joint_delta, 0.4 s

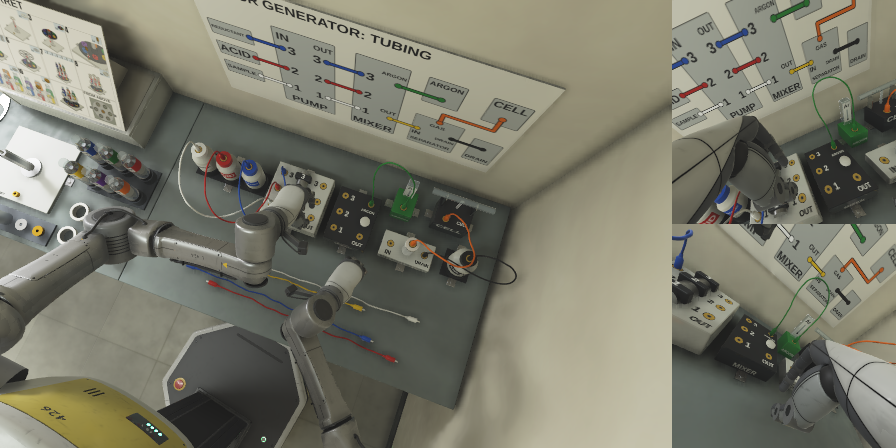R joints 11 29 -53 102 -20 -68 71, 555 -181 81, 18 -9 -98, 98 -10 19, 9, tips 16 33 134, 17 69 136, 7 47 80, -11 43 71. L joints 39 16 -60 103 2 -91 90, 612 -28 230, 10 -19 -98, -97 -25 -5, 14, tips 15 -30 134, 17 -72 135, 7 -47 80, -11 -44 71. Torso joints 921. Base. Camera 415 -222 1231, 20 12 -97, 51 -86 0

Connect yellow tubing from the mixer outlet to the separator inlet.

R506508466500475454449500t500500500i500500499m500500500r500500500 L500532445582497328426499t500501500i500500500m500500500r500501500 B500500500
